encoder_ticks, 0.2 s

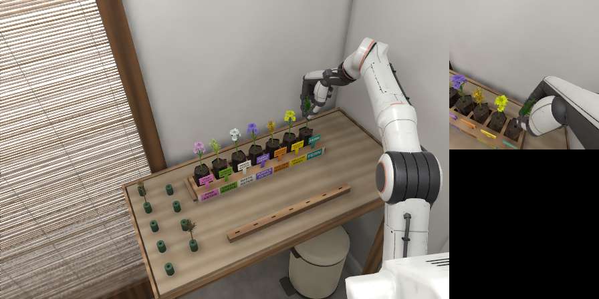R joints 25 30 61 10 77 -53, 749 -163 168, -4 27 -96, 100 8 -2, 0, tips 22 55 176, 23 76 178, 9 62 95, -14 59 85, -31 57 77. Torso joints 341. Base. Camera -80 356 918, 70 -19 -68, -33 -94 -8
2330,2395,2738,2161,2921,1445,0,22,55,176,23,76,178,9,62,95,-14,59,85,-31,57,77,341,0,0,2048

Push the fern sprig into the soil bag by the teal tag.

2334,2390,2755,2178,2911,1438,1,22,58,175,23,73,177,9,62,95,-14,59,84,-30,57,76,341,0,0,2048
